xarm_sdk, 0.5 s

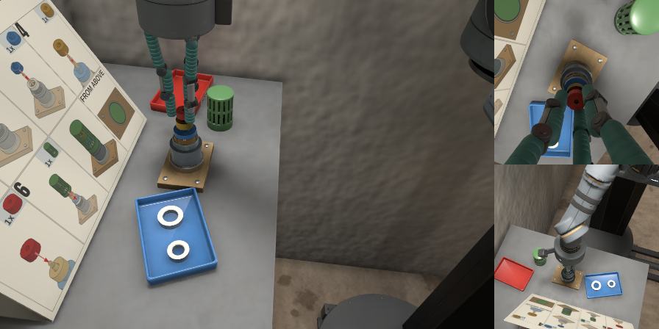R 559 -118 133, 0 0 -100, -35 -94 0, 23. Base. Camera 438 352 485, 2 -71 -70, -99 -9 7
arm.set_servo_cartesian([558.9, -118.2, 133.0, 180.0, 0.2, -20.5])
arm.set_gripper_position(156)
base.move(0.0, 0.0, 0.0)

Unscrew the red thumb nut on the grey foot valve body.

arm.set_servo_cartesian([558.4, -118.3, 132.9, 180.0, 0.1, -3.2])
arm.set_gripper_position(85)
